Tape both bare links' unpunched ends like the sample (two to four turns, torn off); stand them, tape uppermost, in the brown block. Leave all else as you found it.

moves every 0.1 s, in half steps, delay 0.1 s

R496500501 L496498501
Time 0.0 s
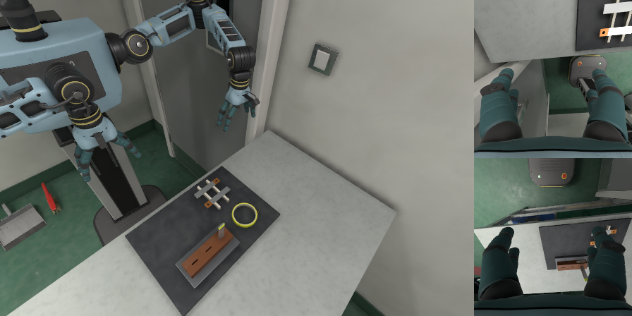C548 R425617350500600500576500565112t519434631i519566631m481566631r481434631e365572303 L509630417500600500424500435112t519566631i519434631m481434631r481566631e472565484

R496494501 L496494501
R496482501e502484500 L496482501e502486500
R498464500e500464500 L498464500e502466500
R498446500e500450500 L498446500e502452500
R496436501e500442502 L496434501e500448500
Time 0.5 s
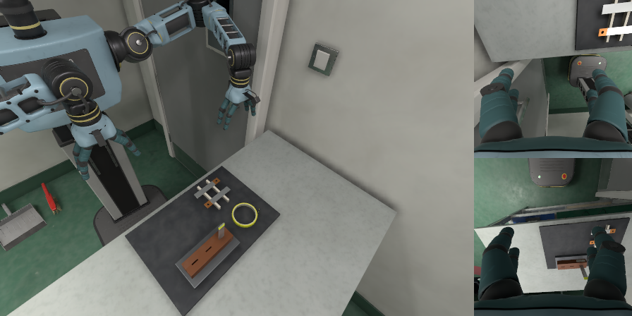C548 R425613350500600500576500565112t519434631i519566631m481566631r481434631e365567303 L509626417500600500424500435112t519566631i519434631m481434631r481566631e472560484

R496438501e500446502 L496438501e500452500
R496450501e500452500 L496448501e502456500
R498450499e502452500 L498450500e502456500
R498450499e500450500 L498448499e502452500
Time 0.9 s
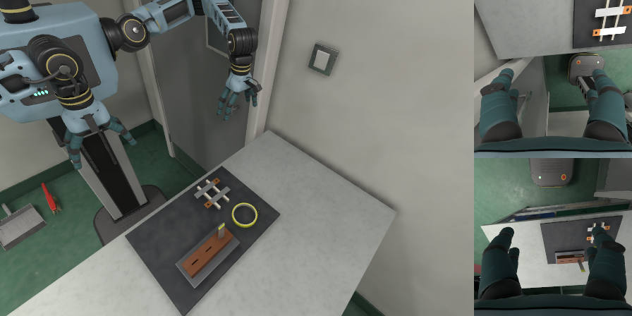C548 R425603350500600500576500565112t519434631i519566631m481566631r481434631e365558303 L509616417500600500424500435112t519566631i519434631m481434631r481566631e472551484

R496452499e500452500 L496450499e502452500
R496464501e500458500 L496462501e504454499
hold
hold
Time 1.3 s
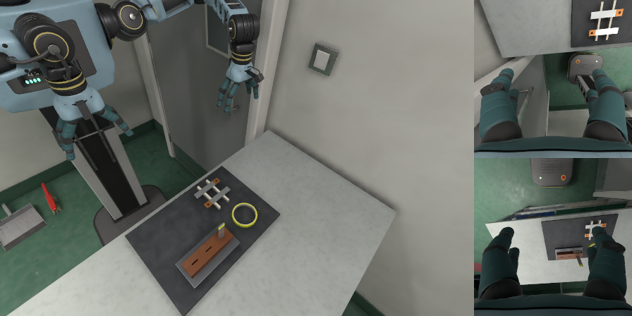C548 R425595350500600500576500565112t519434631i519566631m481566631r481434631e365550303 L509609417500600500424500435112t519566631i519434631m481434631r481566631e472543484

hold
hold
hold
hold
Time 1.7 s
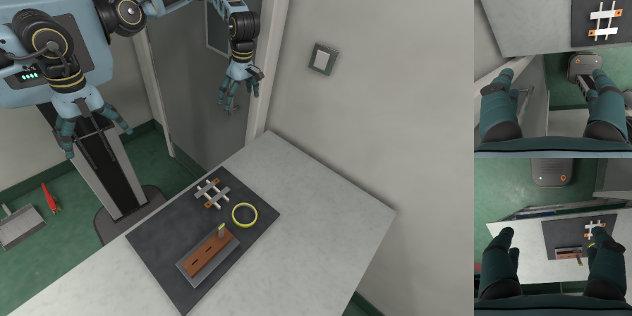C548 R425595350500600500576500565112t519434631i519566631m481566631r481434631e365550303 L509609417500600500424500435112t519566631i519434631m481434631r481566631e472543484

B500498500
B500491500
B500483500
B500481500
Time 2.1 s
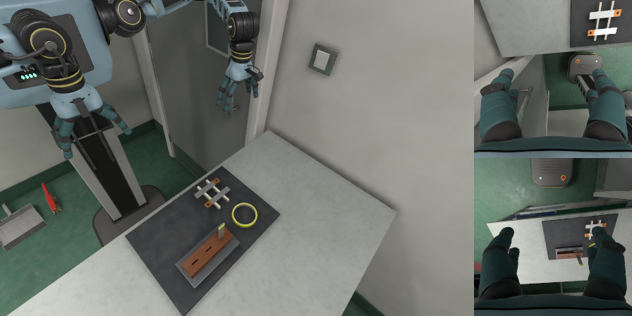C548 R423595349500600500576500565112t519434631i519566631m481566631r481434631e362550301 L507609416500600499424499435112t519566631i519434631m481434631r481566631e470543482

hold
hold
hold
hold
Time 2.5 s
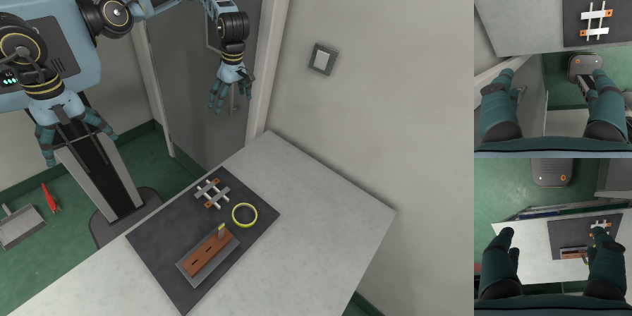C548 R419595345500600500576500565112t519434631i519566631m481566631r481434631e361550299 L503608412500600500424500435112t519566631i519434631m481434631r481566631e467543480

hold
hold
L488494493
hold
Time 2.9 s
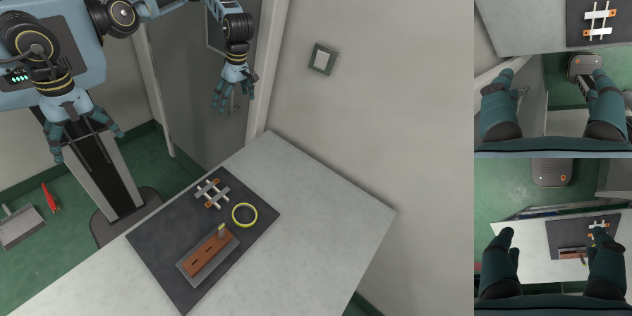C548 R420595346500600500576500565112t519434631i519566631m481566631r481434631e360550299 L504608413500600500424500435112t519566631i519434631m481434631r481566631e468543480

hold
hold
hold
hold
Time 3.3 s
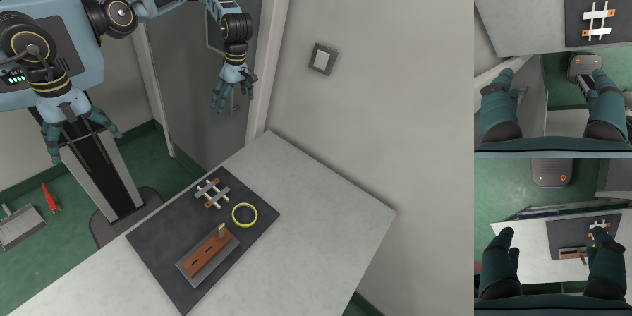C548 R421595346500600500576500565112t519434631i519566631m481566631r481434631e361550299 L505609413500600500424500435112t519566631i519434631m481434631r481566631e468543480

R496500499t500501500i500499500m500499500r500501500 L493498498t500499500i500501500m500501500r500499500
R496508501502504500500t500512500i500488500m500488500r500512500 L492504492500498500500t500488500i500512500m500512500r500488500
R500518506504510501500 L490512484499498502500i500512500m500512500
R507538513509520502500t500511499i500489499m500489499r500511499 L484526469495494505500t500489500i500511500m500511500r500489500
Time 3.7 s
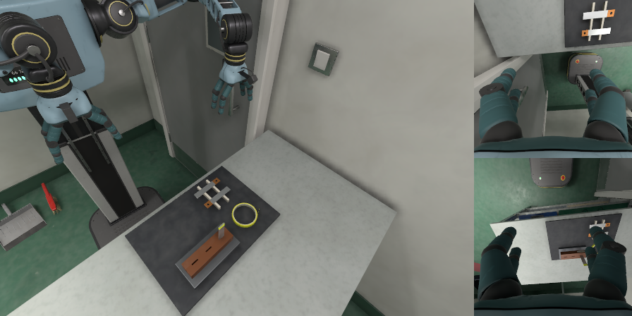C548 R421596346500600501577500563097t519444632i519557632m481557632r481443632e361551299 L504609412500600500424499435098t519556631i519442632m481442632r481558632e469544479

R513556517513530501500t500511499i500490499m500490499r500510499 L478538454492492508500t500489500i500511500m500511500r500489500
R516572521517538502500t500512500i500489500m500489500r500511500 L470548439490490509500t500489500i500511500m500511500r500489500
R514580523517544504500t500513500i500488500m500488500r500512500 L466556430490488509500t500489500i500511500m500511500r500489500
R514582523516548504500t500513500i500488500m500488500r500512500 L463558427490486509500t500489500i500511500m500511500r500489500
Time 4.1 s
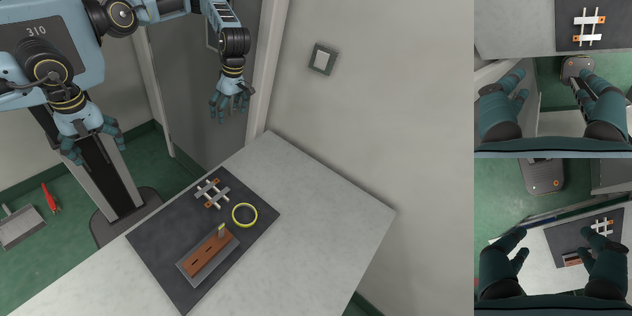C548 R424608350499600510589497546071t519458631i519545631m481545631r481455631e362558299 L500617402494600495428492431073t519544631i519455631m481455631r481545631e473555476

R514580523512548505500t500512500i500488500m500488500r500512500 L461558427492484508500t500489500i500511500m500511500r500489500
R516578521505548505500t500512500i500488500m500488500r500512500 L461558427493484506500t500489500i500511500m500511500r500489500
R514574521501548506500t500512500i500488500m500488500r500512500e518532514 L463558427495484505500t500488500i500512500m500512500r500488500
R513572519500550506500t500505500i500488500m500488500r500512500e520524516 L463558427497484503500t500488500i500512500m500512500r500488500
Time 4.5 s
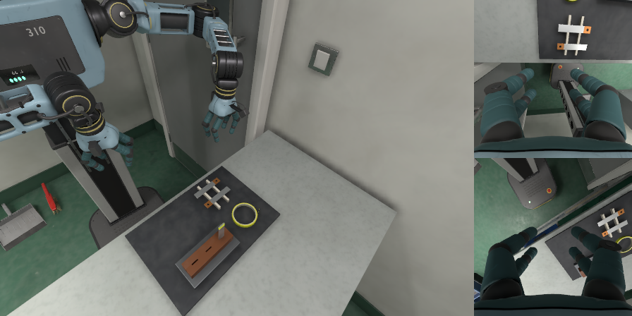C548 R427622354499599515598499518042t519473631i519531631m481531631r481469631e365565301 L494628389490599490436486425046t519530632i519467632m481467632r481533632e477573468

R513570517497550505500t500504500i500495500m500495500r500505500e523526519 L463558425499484502500t500494499i500512499m500512499r500488499
R515572517495552505500t500502500i500495500m500495500r500505500e524530521 L462560423502484501500t500494499i500506499m500506499r500494499
R515570517493552506500t500505499i500494498m500494498r500506498 L460562423504484501500t500499500
R515572517491554504500t500501500i500499500m500499500r500501500 L460564421506484499500t500495499i500507498m500507498r500493498
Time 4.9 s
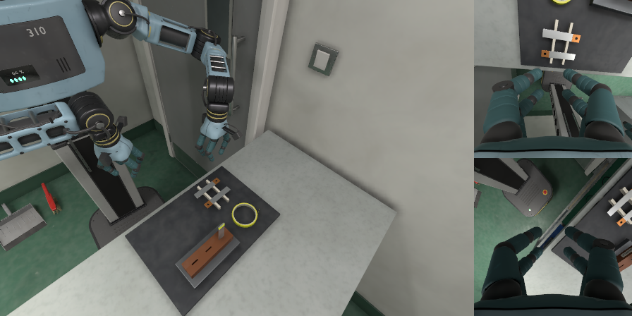C548 R430635357498599513599503486030t519478631i519523631m481523631r481477631e369570305 L488639376489599490444486418028t519521631i519477631m481477631r481523631e477588456

R515572517491554504500i500499500m500499500r500501500 L459564420505484497500t500499500i500503500m500503500r500497500
R513574517490556502500 L459566418507484494500t500495498i500508498m500508498r500492498
R513574517490556502500 L459566418509484494500t500501501i500498501m500498501r500502501
R512574516490556500500 L459568418510482491500t500496499i500505499m500505499r500495499
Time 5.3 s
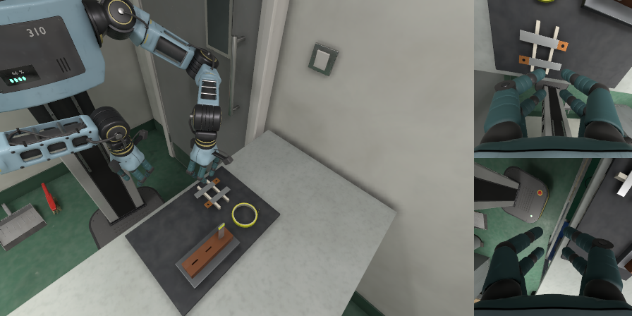C548 R433648360499600508589504454029t519478631i519523631m481523631r481477631e374577310 L481651362492600494452491413020t519518630i519482630m481482630r481518630e475599441

R512572516490556500500 L459566420510484489500t500502501i500498501m500498501r500503501
R512562514489550499500 L464558429507486488500i500498501m500498501r500502501
R509552512491542498500e518520531 L469548444505488488500
R504536509493528498500e512514522 L480532460
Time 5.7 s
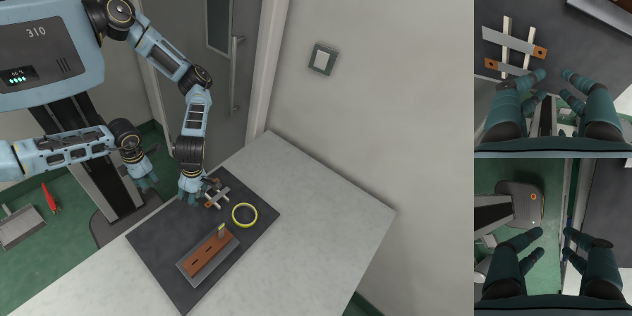C548 R436659362500600502571502429029t519478631i519523631m481523631r481477631e377583316 L475661349498600500460499409023t519520631i519481631m481481631r481519631e470604426

R502522508496518499500 L485520475501494496500
R499510504 L493510487
L495504495500498498500
hold
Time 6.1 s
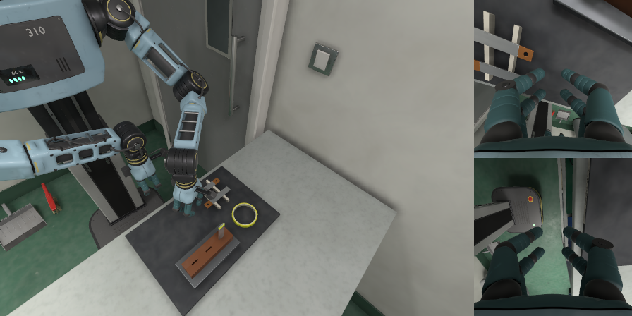C548 R436663363500600500565500424029t519478631i519523631m481523631r481477631e378584319 L474664345500600500462500407024t519520631i519480631m481480631r481520631e468605422

hold
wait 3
R494498500 L496496501
hold
hold
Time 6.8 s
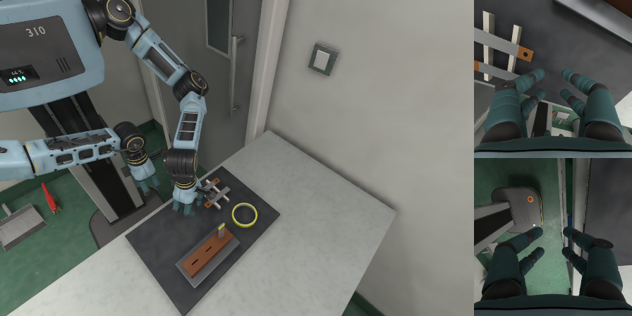C548 R436662363500600500565500424029t519478631i519523631m481523631r481477631e378584318 L473664346500600500462500407024t519520631i519480631m481480631r481520631e468605422

hold
hold
B503502501
B510510505
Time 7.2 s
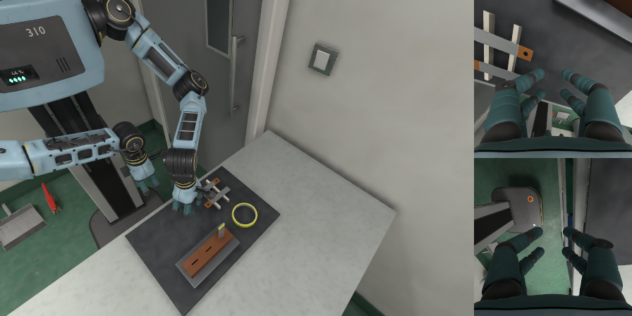C548 R436662363500600500565500424029t519478631i519523631m481523631r481477631e379584318 L474664346500600500462500407024t519520631i519480631m481480631r481520631e469605422

B521521510
B531530514
L511506504 B538537517
B541540519
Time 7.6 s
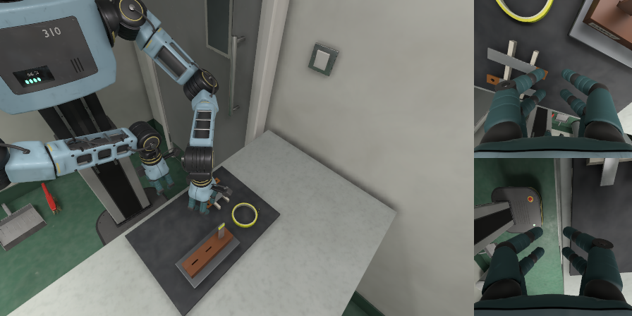C548 R454662364500600500568500426029t519478631i519523631m481523631r481477631e399584317 L492664348500600500466500406024t519520631i519480631m481480631r481520631e485605424

B541540519
B537535517
B529528514
B519519510
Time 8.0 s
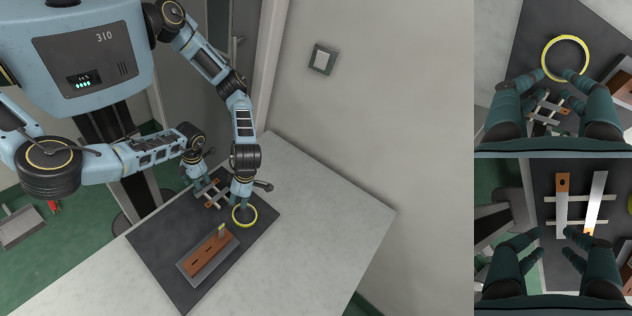C548 R480663367500600500571500430029t519478631i519523631m481523631r481477631e425584317 L519665354500600500471500404024t519520631i519480631m481480631r481520631e506605429

B509509504
hold
hold
hold
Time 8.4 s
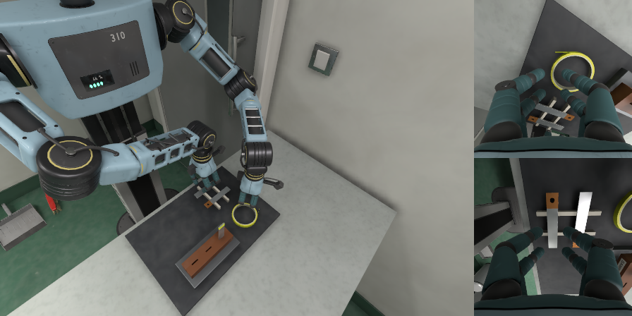C548 R482662368500600500572500430029t519478631i519523631m481523631r481477631e429584317 L521664354500600500471500404024t519520631i519480631m481480631r481520631e509605430

hold
hold
R502500502500502500500
hold
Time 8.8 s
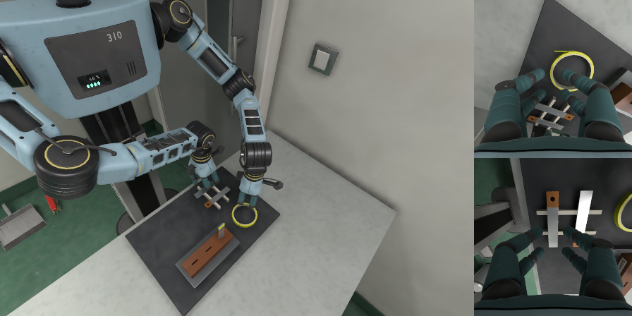C548 R483663368500600500572500430029t519478631i519523631m481523631r481477631e429584318 L522664354500600500471500404024t519520631i519480631m481480631r481520631e509605430

hold
hold
hold
hold
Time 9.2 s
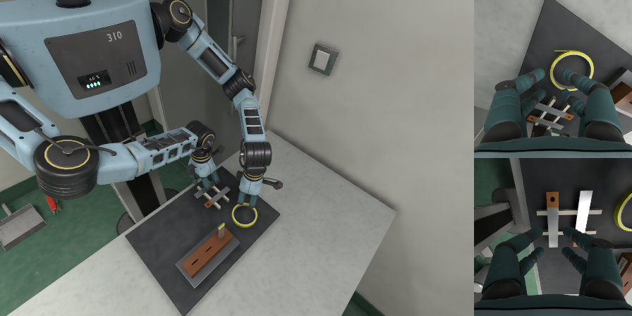C548 R482662368500600500571500430029t519478631i519523631m481523631r481477631e429584318 L521664354500600500471500404024t519520631i519480631m481480631r481520631e509605430

R498508500 L498508498
R498518500 L498518498
R498534500 L495532497
R498542500500498500500 L495542497500498500500
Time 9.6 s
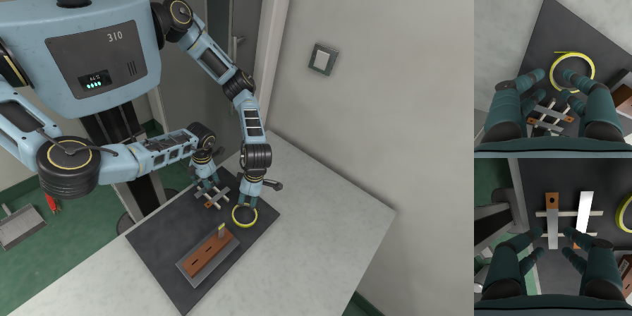C548 R482665368500600500571500430029t519478631i519523631m481523631r481477631e429585319 L521667354500600500471500404024t519520631i519480631m481480631r481520631e508606429

R500542498 L496544499
R498536500 L498536500
R498526500 L498526500
R496518501 L498516500
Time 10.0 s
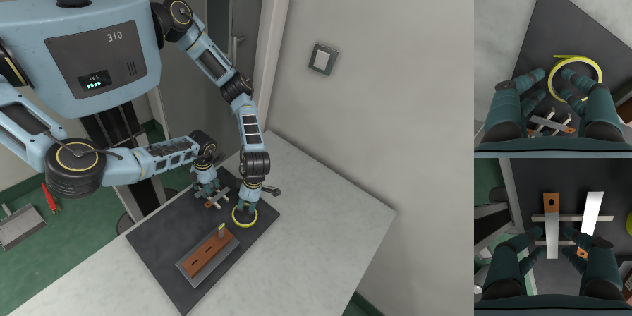C548 R483672368500600500572500430029t519478631i519523631m481523631r481477631e429589321 L521674354500600500472500404024t519520631i519480631m481480631r481520631e507607428

hold
hold
hold
hold
hold
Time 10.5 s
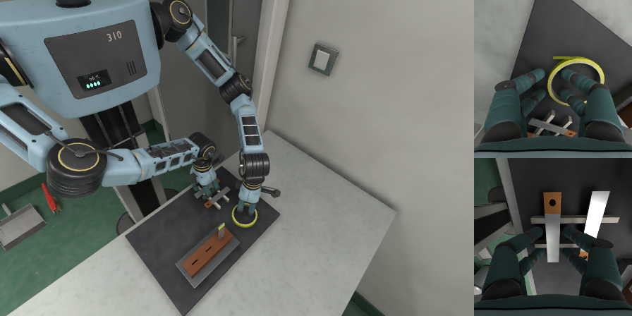C548 R482673368500600500572500430029t519478631i519523631m481523631r481478631e429589321 L521675354500600500472500404024t519520631i519480631m481480631r481520631e506607428

Ri500499500m500499500r500501500 Lt500496500i500505500m500505500r500496500
Rt500504499i500494499m500494499r500506499
R500498500t500501500i500499500m500499500r500501500 Lt500495500r500495500
Rt500504499i500494498m500494498r500506498 Lt500495500i500506500m500506500r500495500
Rt500500501i500501501m500501501r500499501 Lt500495500r500495500
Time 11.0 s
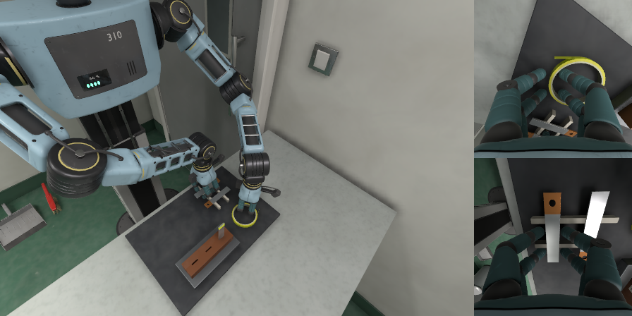C548 R483673368500600500572500430023t519480631i519519630m481519630r481480630e429589321 L522674354500600500472500404016t519515631i519482631m481482631r481515631e506607428

Ri500501501 Lt500495500i500506500m500506500r500495500
Lt500495500i500507499m500507499r500495500
Rm500502501r500498501 Lt500495500i500507499m500508499r500495500
L495506497t500495500i500508499m500508499r500495500
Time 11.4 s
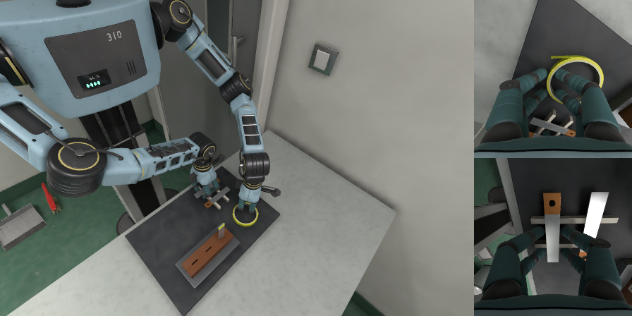C548 R483673368500600500572500430024t519480631i519520631m481520631r481480631e429589321 L522674354500600501472501404006t519509631i519487632m481483632r481510631e506607427

Lt500500499i500501500r500495500
Rm500501500 Lt500501500i500501499m500509499r500500499
Rr500499500 Lr500501500
Lm500509498
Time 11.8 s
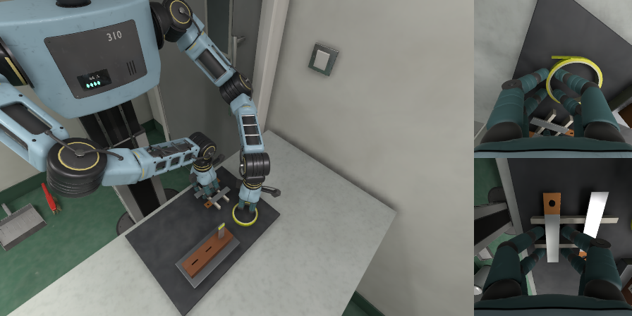C548 R483673368500600500572500430025t519480632i519520631m481521632r481479632e429589321 L522674354500600501472501404007t518509631i519487632m481483633r481508631e507607427

Lm500510498
hold
hold
Rr500499500
Rm500501499r500499499
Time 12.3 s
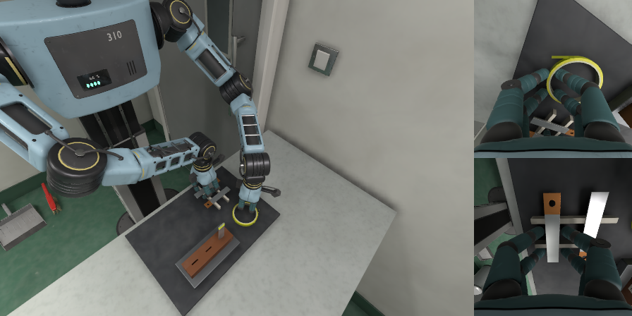C548 R483673368500600500572500430025t519480632i519520631m481521631r481479631e429589321 L522674354500600501472501404007t518509632i519487631m481484633r481509631e507607427

Lm500508498
Lt500491496i500513495m500518493r500487494
Lt500483491i500525487m500530484r500475486
R498498498 Lt500478487i500534479m500537477r500468478
Rt500502500i500498500m500498501r500502501 Lm500535478r500471480
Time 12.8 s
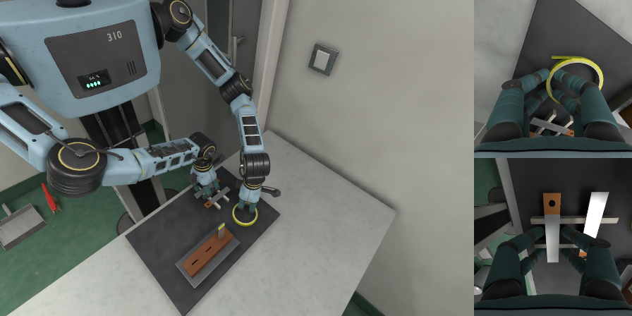C548 R483673368500600500572500430025t519480632i519520631m481521630r481479630e429589321 L522675354500600501472501404001t518506630i519489631m481487631r481505630e506607427

Rt500504498i500494498m500496499r500504499
Rt500508497i500489496m500491497r500509497
Rt500511496i500484494m500485495r500515495
Rt500512496i500482493m500483494r500517494
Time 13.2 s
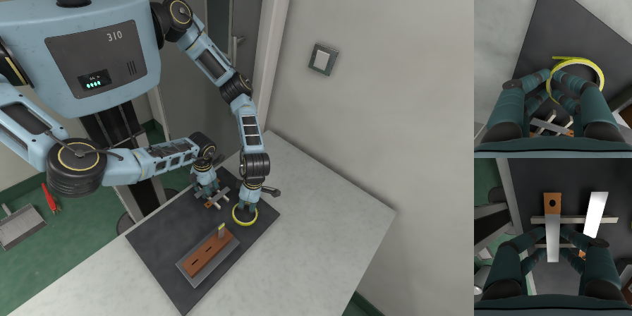C548 R483673368500600500572500430016t519484630i519516630m481517629r481483629e429589321 L522675354500600501472501404000t518506630i519489631m481487631r481504630e506607427

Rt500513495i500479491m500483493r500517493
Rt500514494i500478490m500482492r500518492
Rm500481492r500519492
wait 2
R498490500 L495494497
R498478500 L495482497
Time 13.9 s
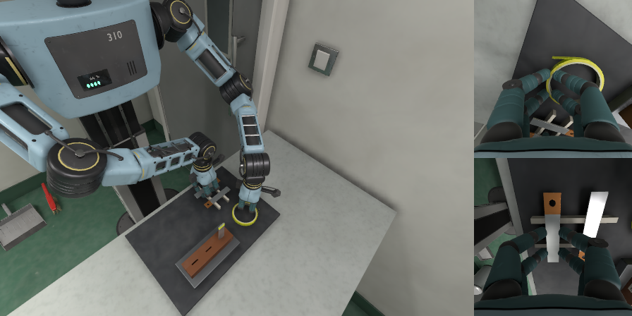C548 R483673368500600500572500430014t519485630i519515630m481515629r481485629e429589321 L521675354500600501472501404000t518506630i519489631m481488631r481504630e506607427

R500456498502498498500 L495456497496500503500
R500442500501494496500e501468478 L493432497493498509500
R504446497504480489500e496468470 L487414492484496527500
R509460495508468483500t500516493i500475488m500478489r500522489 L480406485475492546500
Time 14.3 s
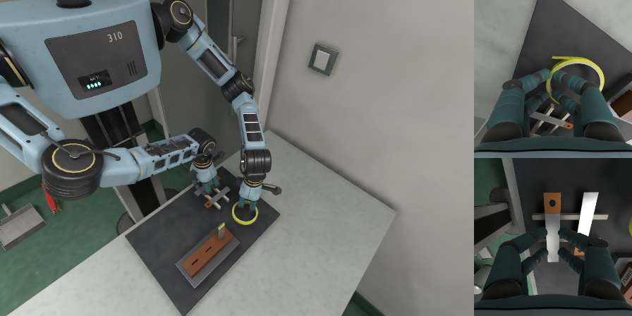C548 R483666367502600501573499432000t519492627i519506627m481508627r481492627e429585317 L521667353496600498473497404000t518506630i519489631m481488631r481505630e509605430

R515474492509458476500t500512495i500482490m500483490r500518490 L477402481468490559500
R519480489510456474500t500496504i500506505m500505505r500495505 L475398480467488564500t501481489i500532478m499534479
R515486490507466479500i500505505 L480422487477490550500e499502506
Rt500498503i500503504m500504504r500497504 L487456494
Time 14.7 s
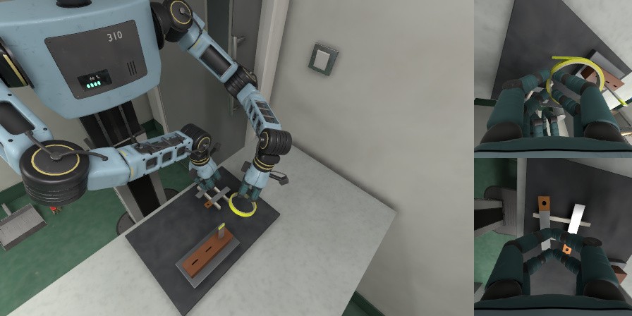C548 R487661366514599508587491451000t519491629i519506628m481507628r481493628e425582311 L517650350465592480484473405000t518506630i519490630m481488631r481505630e510604433

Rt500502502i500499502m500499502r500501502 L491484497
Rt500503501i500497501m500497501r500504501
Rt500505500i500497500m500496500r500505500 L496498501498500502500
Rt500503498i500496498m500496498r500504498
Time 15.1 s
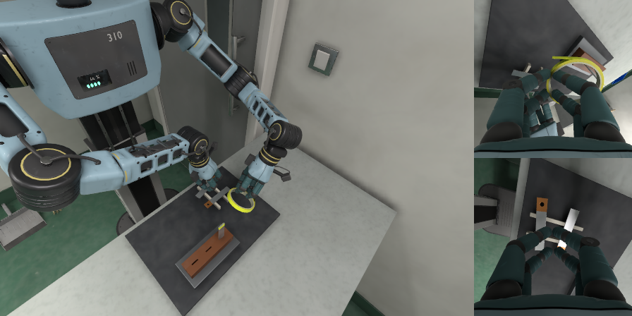C548 R487660366517598509589489456000t519492631i519506631m481508631r481493631e425582311 L515647349458588476488469406000t518506630i519490630m481488631r481505630e510605433

Rt500512494i500482491m500483491r500517491 L498500500
Rt500507497i500489495m500490495r500510495
Rt500503499i500495498m500495498r500504498
Rt500502499i500496498m500497498
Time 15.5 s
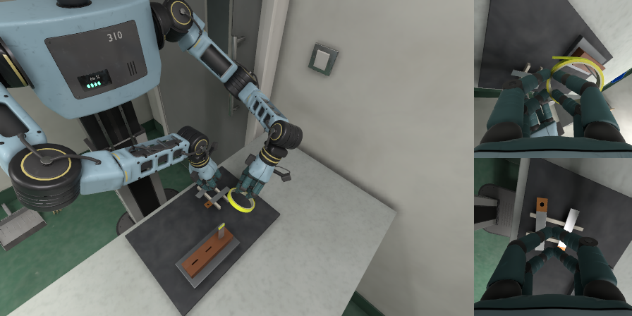C548 R487660366517598509589489455000t519493631i519505631m481507630r481494631e425582311 L516647349458587476488468406000t518506630i519490630m481488631r481505630e509605433

R496500501498502502500t500498499i500501499m500501499r500498499
R492500501499504504500t500490500i500511500m500510500r500489500
R488504502495506509500t500485501i500517501m500515501r500484501
R482506503494508513500t500487501i500516501m500514501r500485501
R480508503492510515500i500510500
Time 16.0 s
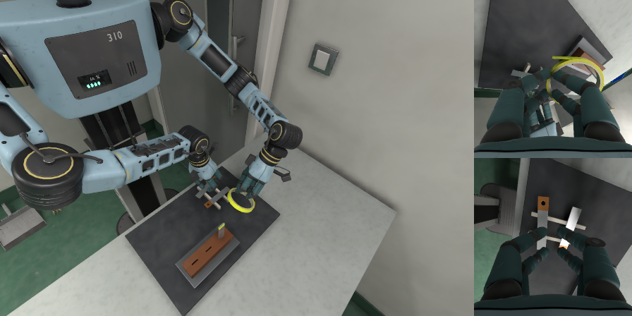C548 R486661366513599507588492453023t519480631i519519632m481519631r481481631e426583312 L515647349458587476488468406000t518506630i519490630m481488631r481505630e509605433

R478508503492512517500r500496500
R480508503492512515500i500501500m500501500r500499500
R482506505492510513500
R486504502494508511500 Lt502481489i499532478m499533479r499472480
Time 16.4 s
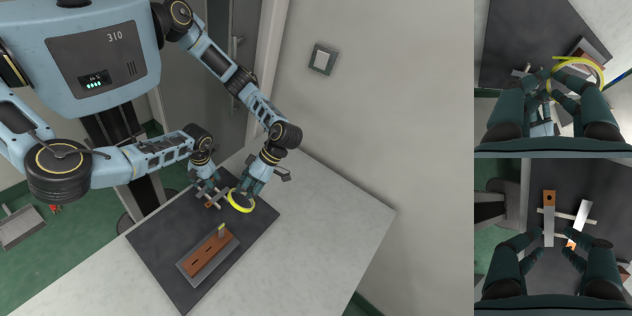C548 R483663366503600502585498447030t519477631i519523631m481523631r481477631e428583315 L516647349458587476488468406000t518506630i519490630m481488631r481505630e509605433

R490502501
hold
Li499532478m499533480r499472481
Li499532478m499533480r499472481
Li499532478m499533480r499472481
Li499532478m499533480r499472481
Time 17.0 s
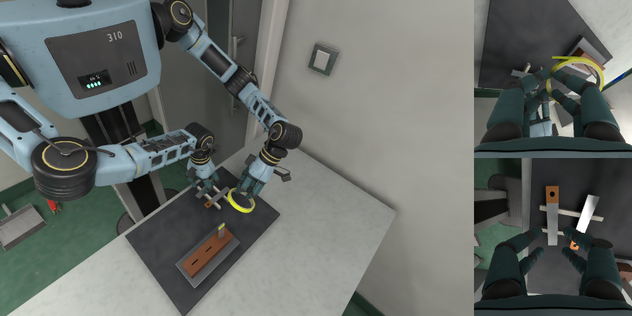C548 R482663367500600500584500446030t519477631i519523631m481523631r481477631e429584317 L515647349458587476488468406000t518506630i519490630m481488631r481505630e510605433

R498500500 Li499532478m499533480r499472480
R498508500
R496518501
R496530501500502500500 Li499533477m499533479r499472480
R496538501 Li499533478m499533480r499471480
R498538500 Li499533477m499533480r499471480
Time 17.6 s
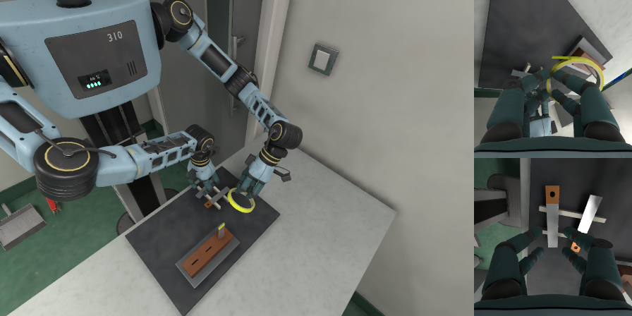C548 R482667367500600500584500445030t519477631i519523631m481523631r481477631e429586318 L516647349458587476488468406000t518506630i519490630m481488631r481505630e510605433

R498534498
R496524501
R496514501
R496506501
